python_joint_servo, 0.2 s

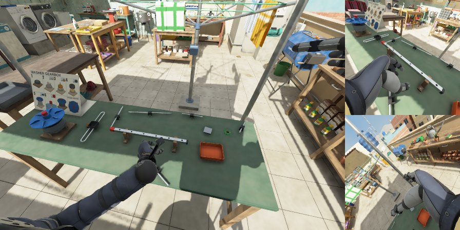R joints 127 63 -78 139 -116 97 -19, 460 -210 634, 81 49 -33, 48 -87 -11, 96, tips 15 -12 123, 21 106 124, 4 106 125, -13 107 122, -28 104 102. L joints 4 28 -41 125 -26 -86 122, 482 164 154, 61 -32 -73, -46 -89 -1, 25, tips 15 -19 125, 15 -75 125, 6 -44 74, -10 -40 66, -21 -39 59. Torso joints 824. Base. Camera 131 16 720, 71 14 -69, 20 -98 0
right.servo_j([2.211, 1.096, -1.370, 2.434, -2.032, 1.687, -0.327])
right.gripper.move(0.096)
right.move_thumb(0.015, -0.012, 0.123)
right.move_index(0.021, 0.106, 0.124)
right.move_middle(0.004, 0.106, 0.125)
right.move_ring(-0.013, 0.107, 0.122)
right.move_little(-0.028, 0.104, 0.102)
left.servo_j([0.078, 0.481, -0.712, 2.178, -0.454, -1.494, 2.128])
left.gripper.move(0.025)
left.move_thumb(0.015, -0.019, 0.125)
left.move_index(0.015, -0.075, 0.125)
left.move_middle(0.006, -0.044, 0.074)
left.move_ring(-0.010, -0.040, 0.066)
left.move_little(-0.021, -0.039, 0.059)
torso.move(0.824)
base.move(0.000, 0.000, 0.000)

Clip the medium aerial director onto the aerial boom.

right.servo_j([2.211, 1.095, -1.371, 2.434, -2.033, 1.688, -0.326])
left.servo_j([-0.057, 0.576, -0.733, 2.209, -0.514, -1.370, 2.222])
left.move_index(0.015, -0.075, 0.126)
left.move_little(-0.021, -0.039, 0.060)
